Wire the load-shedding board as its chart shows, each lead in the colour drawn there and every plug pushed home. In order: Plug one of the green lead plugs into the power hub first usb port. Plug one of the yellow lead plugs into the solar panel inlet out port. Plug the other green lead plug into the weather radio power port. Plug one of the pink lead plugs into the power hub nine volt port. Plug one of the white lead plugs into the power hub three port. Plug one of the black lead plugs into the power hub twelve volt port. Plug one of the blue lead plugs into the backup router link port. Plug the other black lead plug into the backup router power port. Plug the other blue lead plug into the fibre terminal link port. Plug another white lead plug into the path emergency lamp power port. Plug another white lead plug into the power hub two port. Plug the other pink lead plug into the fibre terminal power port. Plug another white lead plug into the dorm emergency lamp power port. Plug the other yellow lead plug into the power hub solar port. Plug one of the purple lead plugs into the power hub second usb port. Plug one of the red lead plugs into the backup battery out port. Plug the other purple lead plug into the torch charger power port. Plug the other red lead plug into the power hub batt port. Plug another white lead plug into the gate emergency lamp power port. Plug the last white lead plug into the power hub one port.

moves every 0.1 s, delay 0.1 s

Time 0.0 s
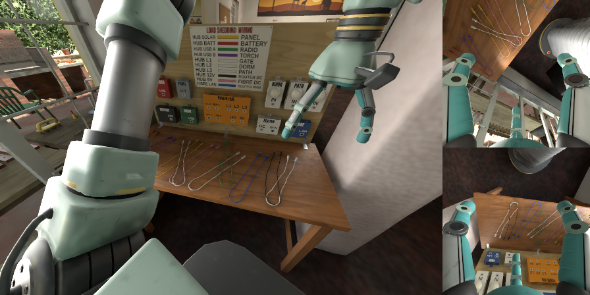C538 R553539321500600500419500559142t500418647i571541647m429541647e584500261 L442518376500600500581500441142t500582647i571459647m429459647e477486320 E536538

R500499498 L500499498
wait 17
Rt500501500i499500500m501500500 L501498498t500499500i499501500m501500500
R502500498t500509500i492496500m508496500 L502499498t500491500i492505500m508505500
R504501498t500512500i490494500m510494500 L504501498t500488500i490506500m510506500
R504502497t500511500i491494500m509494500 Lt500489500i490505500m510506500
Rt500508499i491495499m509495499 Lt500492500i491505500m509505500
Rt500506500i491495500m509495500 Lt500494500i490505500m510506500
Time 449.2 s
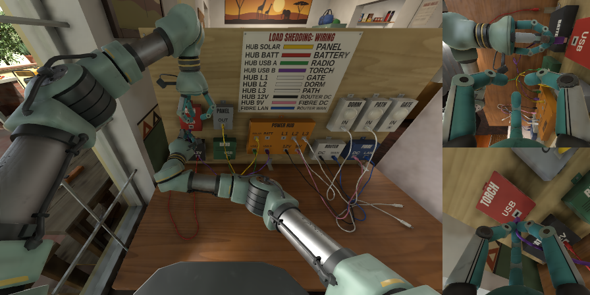C536 R464583386505497600512599503001t500491646i508505645m494504645e530588313 L479554365500600500450500587032t500524633i521488632m479488633e436520315 E500536

R502500513504501501500
R502499511
R501499509
R501498507
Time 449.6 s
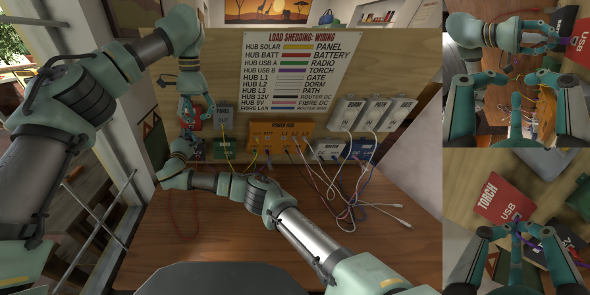C536 R465583391506493600511599506001t500491646i508505645m494504645e529587313 L479554365500600500450500587032t500524633i521488632m479488633e436520315 E500536

hold
hold
Rt500511494i485491491m513492492
Rt500513493i483490489m515491490
Rt500515491i482489487m517490488
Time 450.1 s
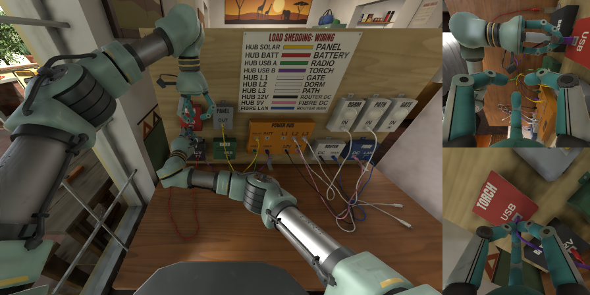C536 R464583392506493600511599506001t500492646i508505645m494504645e529586314 L479554365500600500450500587032t500524633i521488632m479488633e436520315 E500536

hold
R502499502
R503499504t500514492
R503499506
R503499508
R503499510
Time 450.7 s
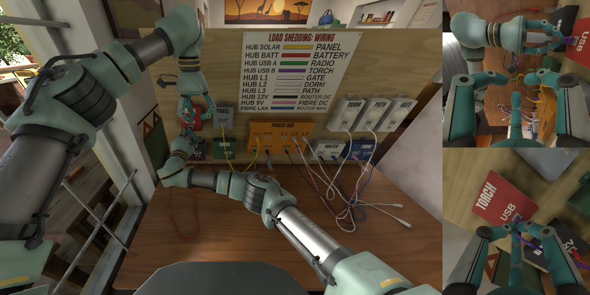C536 R465583393506493600511599506001t500492646i508505645m494504645e528586314 L479554365500600500450500587032t500524633i521488632m479488633e436520316 E500536

R503499511
R503499511
hold
R503499504
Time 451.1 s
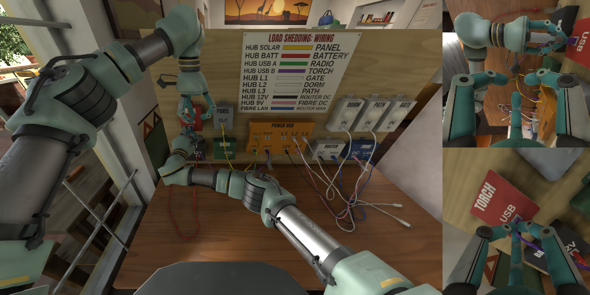C536 R464583395506493600511599507000t500492645i508504645m494503644e528585315 L479554366500600500450500587032t500524633i521488632m479488633e436521316 E500536

R503499500
R503499497
R502500495
R502499494
